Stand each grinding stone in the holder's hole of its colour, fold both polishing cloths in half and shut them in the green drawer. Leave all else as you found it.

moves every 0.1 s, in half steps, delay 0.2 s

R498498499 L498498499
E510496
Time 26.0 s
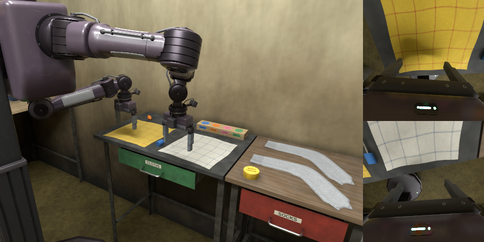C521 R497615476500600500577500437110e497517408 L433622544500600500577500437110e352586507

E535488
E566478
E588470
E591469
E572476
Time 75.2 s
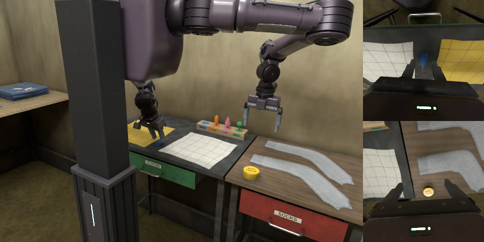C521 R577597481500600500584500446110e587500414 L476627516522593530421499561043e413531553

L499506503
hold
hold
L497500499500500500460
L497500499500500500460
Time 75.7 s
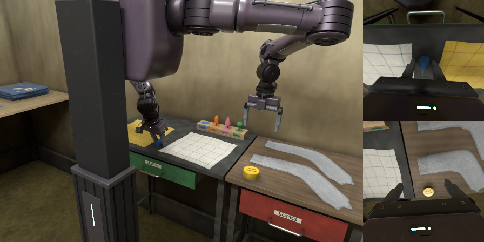C521 R578597481500600500584500446110e587500414 L477632518523593529421500561043e415531553

L497500499500500500460
hold
L497498499500500500471
hold
hold
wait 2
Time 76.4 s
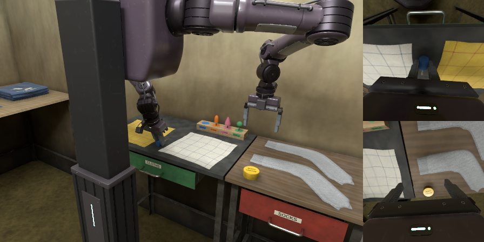C521 R578597481500600500584500446110e587500414 L477632518523593529421500561023e415531553

hold
L498484497494492494500
L497468495486484493500
L501470497479480490500
L504480502478478488500
L511482510477476486500
L515482512477476486500
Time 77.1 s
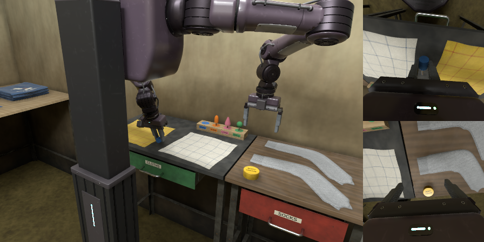C521 R578597481500600500584500446110e587500414 L477627517525594521414512550023e408529554

L519482514477476486500
L521482517475476487500
L524482522476476489500
L527482523478476488500
L528482525477476486500e488488500
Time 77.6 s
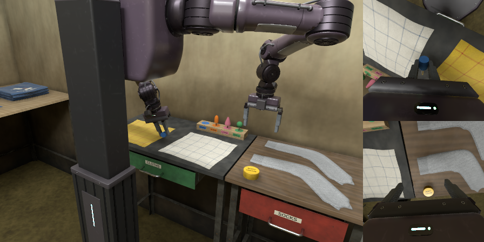C521 R578597482500600500584500446110e587500414 L482623521533594508408530527023e399525554

L532482527477476486500
L534482530477476486500
L534484530478478488500
L535484532476478489500
L538482533475476487500
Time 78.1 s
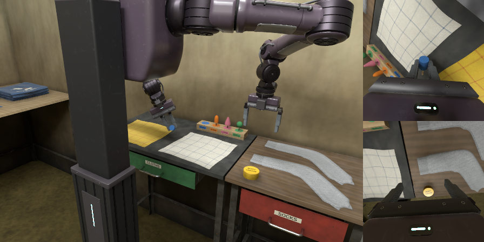C521 R577597482500600500584500446110e587500414 L491618529544590496410544497023e395522553

L539484534477476486500
L540484536478476488500
L540484536478476488500
L540486536477476486500
L540486536477476486500
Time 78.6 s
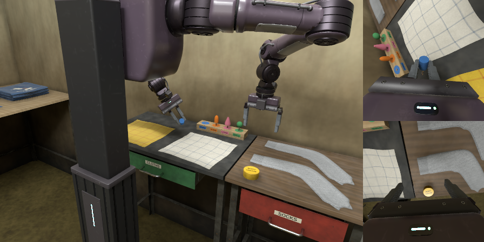C521 R577597482500600500584500446110e587500414 L503613540557581487421549463023e395523553

L540486536478476488500e517508501
L539488534477476486500e519512500
L537488535477476486500e518516498
L536490534478476488500
L536490534478476488500
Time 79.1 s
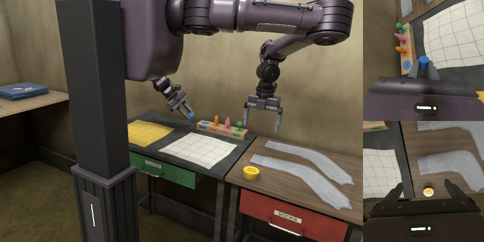C521 R578597482500600500584500446110e587500414 L515610550570570485439547436023e399526553

L532492531475476487500
L531492530477476486500
L529494526478476488500
L529494526478474488500
L526496526477474486500
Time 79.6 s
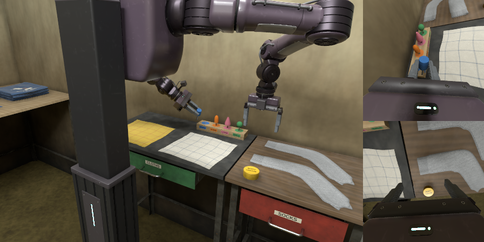C521 R578597482500600500584500446110e587500414 L525608559581558487461536415023e402532551

L521500522475476487500
L519500519478476488500
L515502516478476488500
L512504511477476486500
L508506509478476488500
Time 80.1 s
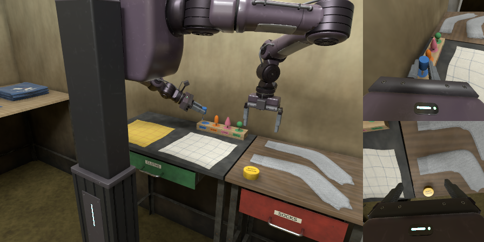C521 R578597482500600500584500446110e587500414 L532608566589546496487518403023e406539547

L504504507482482490500
L500502504487486492500
L500502500492492495500
L499500498496496498500
hold
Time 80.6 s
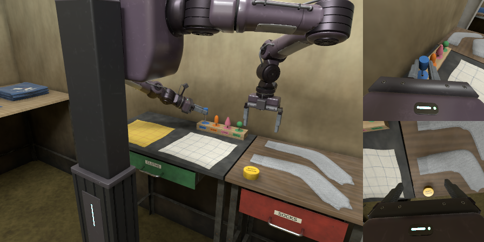C521 R578597481500600500584500446110e587500414 L534610568593538504504502400023e406546541

L499498498
hold
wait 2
L496502500
L496506500
L494508499
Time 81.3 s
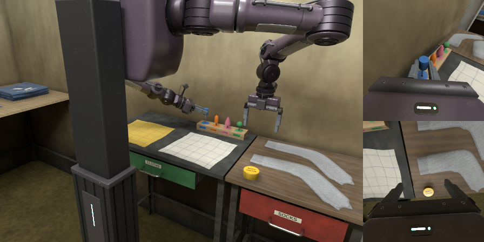C521 R578597482500600500584500446110e587500414 L534610568593537505506500400023e407547540

L497510499
L497510499
L497508499
L496510498
L497516499
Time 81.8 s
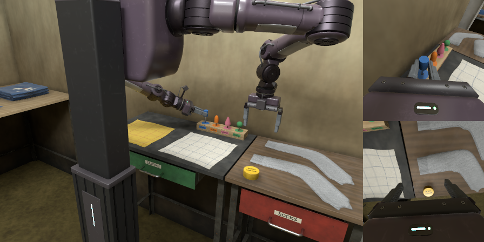C521 R578597481500600500584500446110e587500414 L534613568593537505506500400023e408548540

L498500501500500500500
L497500499499500503500
hold
hold
hold
